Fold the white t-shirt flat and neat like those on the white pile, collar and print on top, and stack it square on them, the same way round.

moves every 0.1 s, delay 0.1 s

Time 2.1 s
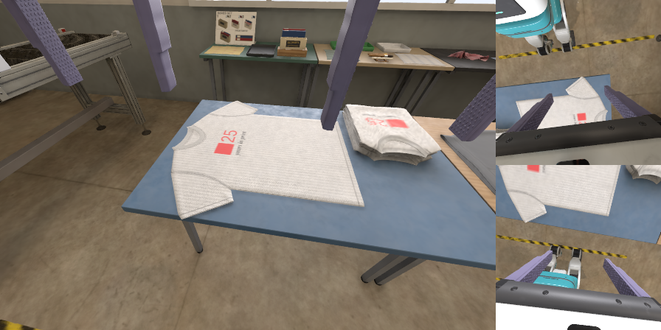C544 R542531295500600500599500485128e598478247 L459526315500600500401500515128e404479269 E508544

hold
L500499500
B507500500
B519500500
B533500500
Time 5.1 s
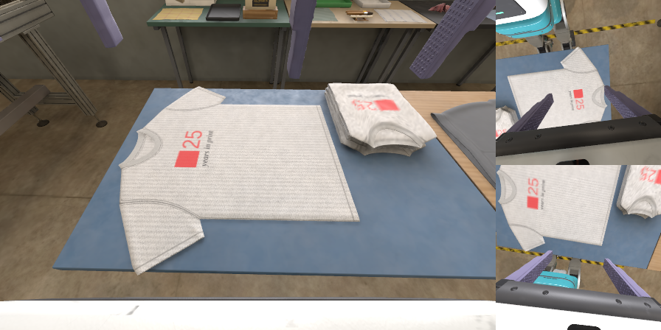C553 R532527302500600500600500499128e594475263 L447523310500600500400500501128e399476256 E500553

hold
R501501501500501500500 L499501500500499500500
R503503501500502500500 L498503501500498500500e496505503
R506505502500503500500 L495506502500497500500
R508507504500505500495 L493508503500496500495
R510509505500506500500 L492511504500494500500e492508503
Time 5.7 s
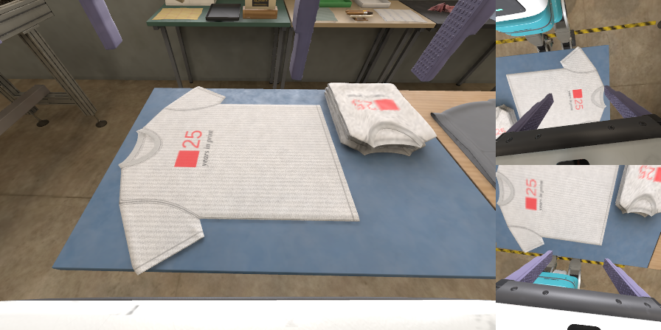C553 R533528302500600500600500497128e595475263 L446524310500600500400500498128e398477256 E500553

R512512506500508500491 L490514505500492500491e489512506
R514514507500509500500 L488516506500491500500
R515516508500510500496 L487518506500490500496
R517518509500512500500 L487519506500488500500
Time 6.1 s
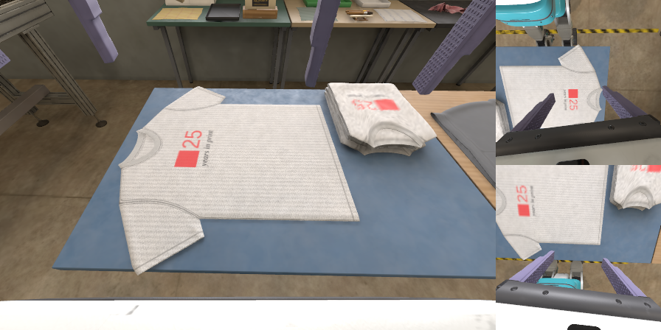C553 R538533305500600500599500485119e599477262 L442530313500600500401500487119e394482258 E500553

R518519509500513500494 L486521507500487500494
R518521509500514500500e510505497 L484524507500487500500
R519523509500514500495e510506497 L484526507500486500495e486516503
R519524509501515499500e514514503 L484526507500485500500e487518504
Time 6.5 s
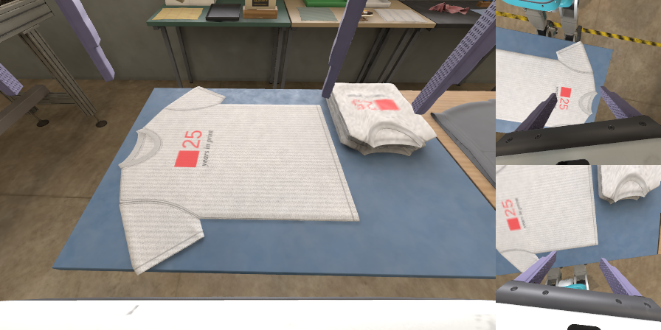C553 R546542309500600500594500466109e604481262 L435539315500600500405500468109e389486258 E500553

R518525509500516500494e515518505 L485527507500485500494e488518503
R518526509500516500500 L485529507500485500500
R518528509500516500494 L485530507500484500494
R516529509500517500500e512514503 L486531506500483501500e489518503
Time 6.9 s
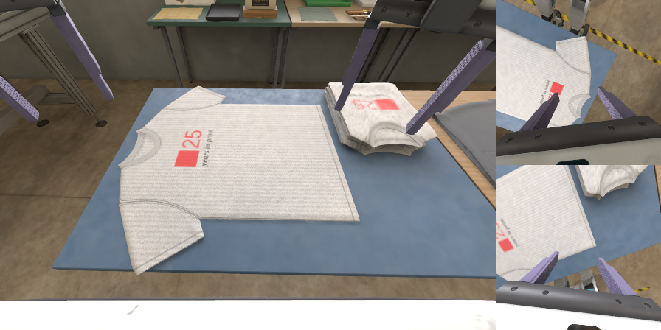C553 R554553313500600500584500445098e610487263 L429551319501600500415500447098e384493259 E500553

R516530508500517500494e513519506 L487531506501483501494e488523504
R515530507500517499500e514523507 L488532506500483500500
R514530507501517500494e512522506 L489532505500484500494e491519502
R513531506501517500500e510518504 L489532505500484500500e491523503
